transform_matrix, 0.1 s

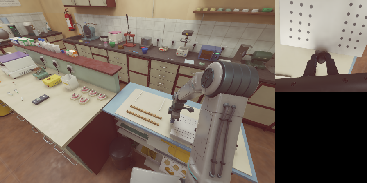R 508 -1 67, 0 0 -100, -100 5 0, 21. Base. Camera 7 165 724, 75 14 -64, 18 -98 0
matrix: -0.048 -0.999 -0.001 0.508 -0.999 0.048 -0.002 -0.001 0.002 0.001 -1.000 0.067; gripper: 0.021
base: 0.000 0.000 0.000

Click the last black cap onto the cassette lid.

matrix: -0.047 -0.999 -0.002 0.508 -0.999 0.047 -0.002 -0.001 0.002 0.002 -1.000 0.069; gripper: 0.031
